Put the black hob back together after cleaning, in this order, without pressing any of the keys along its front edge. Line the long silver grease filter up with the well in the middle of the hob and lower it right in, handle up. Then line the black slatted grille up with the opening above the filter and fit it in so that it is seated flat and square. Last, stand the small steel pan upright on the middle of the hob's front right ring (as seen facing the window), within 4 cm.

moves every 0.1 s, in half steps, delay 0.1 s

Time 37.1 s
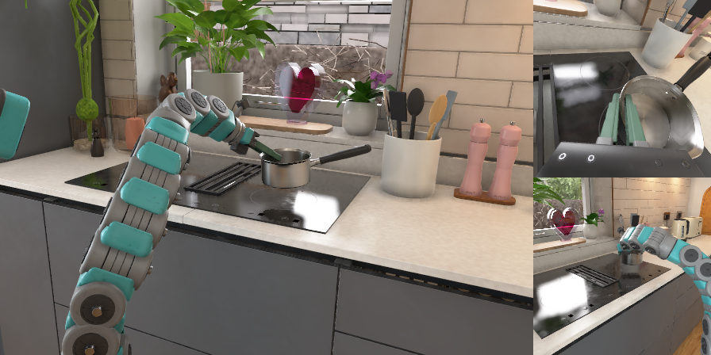C517 R509575552572552545560484422009e449553462

R502534501495500502500
R502538501497500503500e503506503
R500532500
R498526499
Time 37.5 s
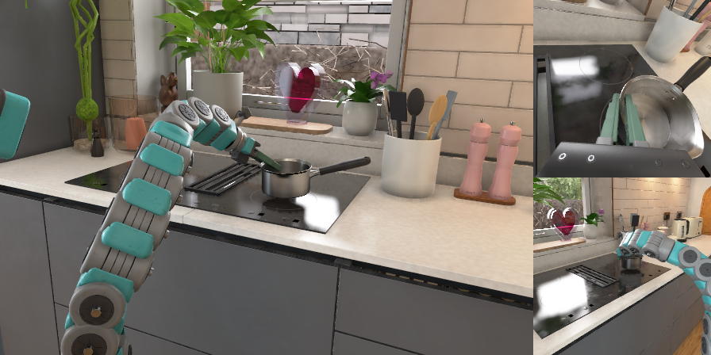C517 R510583552571555544561484422009e450554462

R499518497498500499500
R501514496499500502537
R501508496
hold
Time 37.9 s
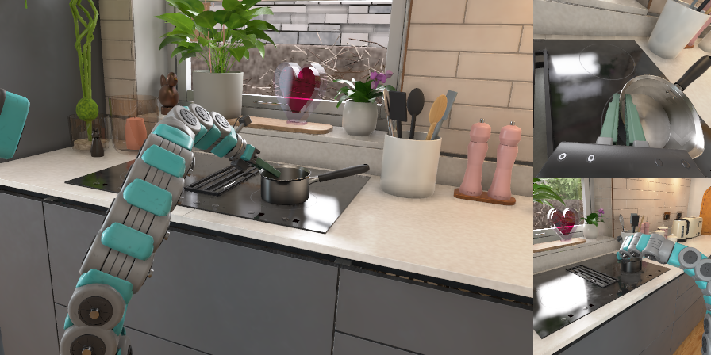C517 R509587552570556544561485422009e451555462

hold
hold
hold
hold
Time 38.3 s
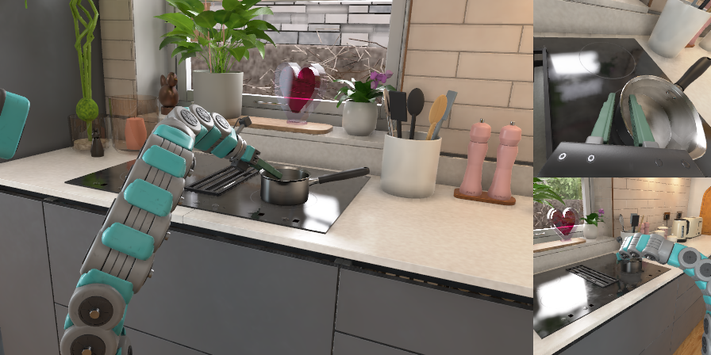C517 R509588553570556544561484422028e452556462

hold
hold
hold
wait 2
R493480495
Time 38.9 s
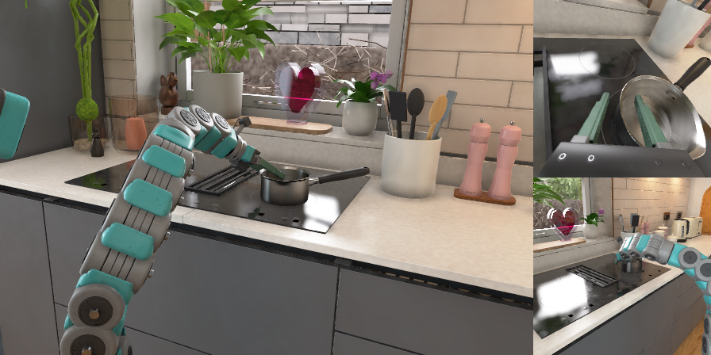C517 R509588552570556544561484422046e451555462

R484460492
R476442489
R470434489500500500524
R463430485502502501500
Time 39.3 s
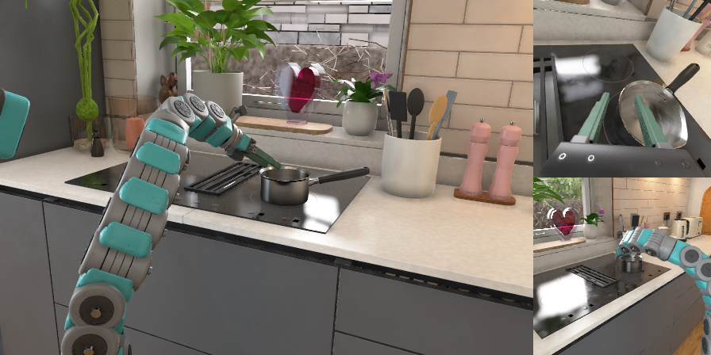C517 R505578551570556544561484423046e449553461

R459426479504504501500
R449432471506506502500
R446438466507508505500
R454450469507506505500
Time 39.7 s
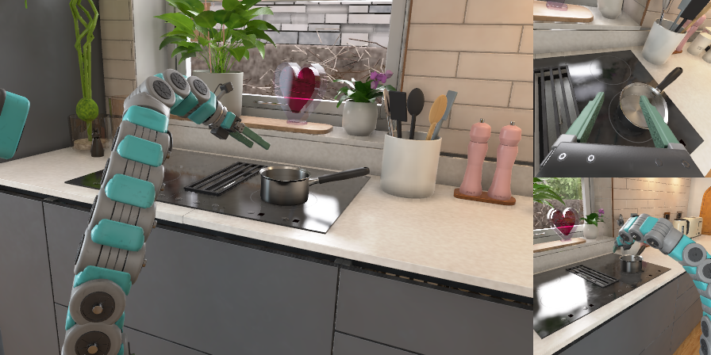C517 R495563546570556544559488420069e441548460

R468468478505506504500
R486480486
hold
hold
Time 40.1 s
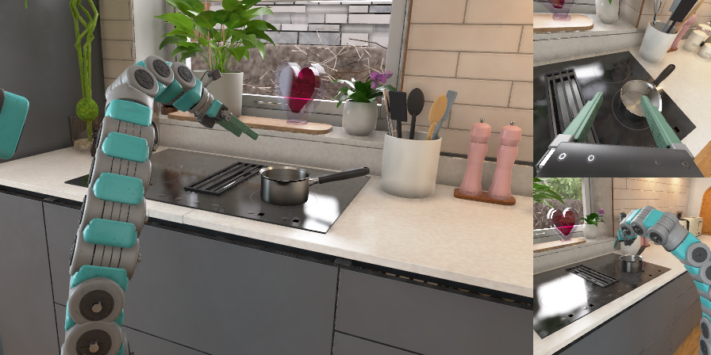C517 R489557543570556544557492418070e434545458

hold
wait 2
R503500497
hold
hold
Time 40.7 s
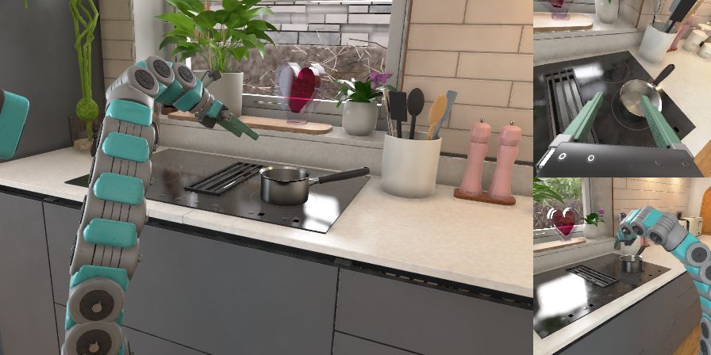C517 R489558542570556543557492418070e434545458

hold
hold
hold
hold
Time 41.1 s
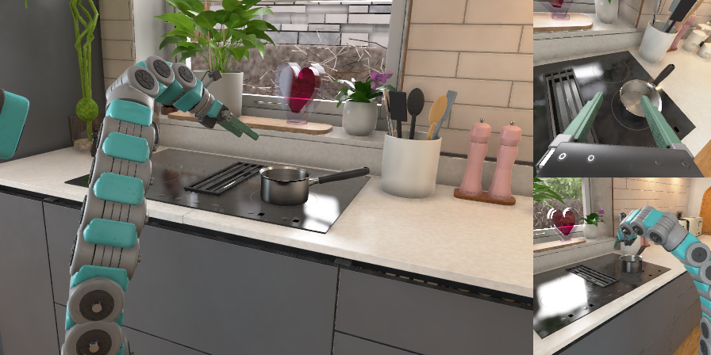C517 R489558542570556543557492418070e434545458

hold
hold
hold
hold
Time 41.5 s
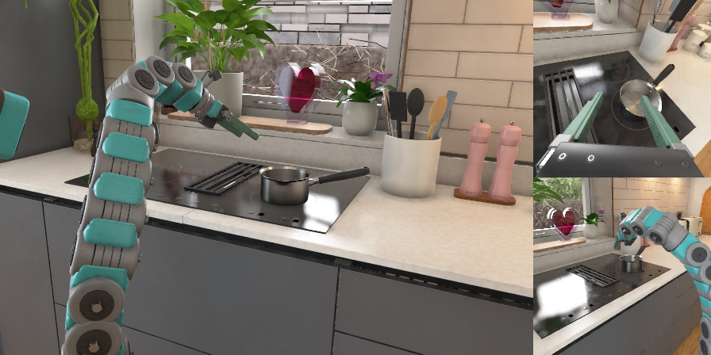C517 R489558542570556543557492418070e434545458

done
